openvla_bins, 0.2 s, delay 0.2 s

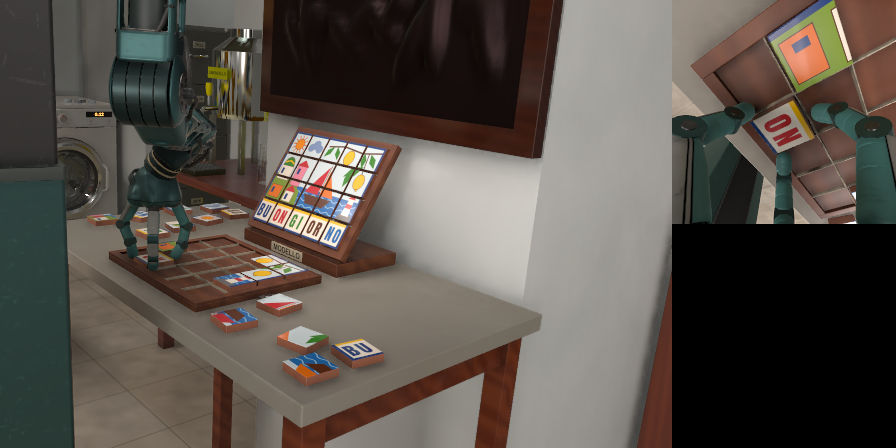R -327 55 1195, -7 97 24, 95 14 -28, 68, tips 0 -43 152, 35 20 152, -37 21 153. Base. Camera 1195, 6 -97 -24

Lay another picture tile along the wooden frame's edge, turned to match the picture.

129 120 126 128 128 128 120 128 128 128 128 128 128 128 128 128 128 128 128
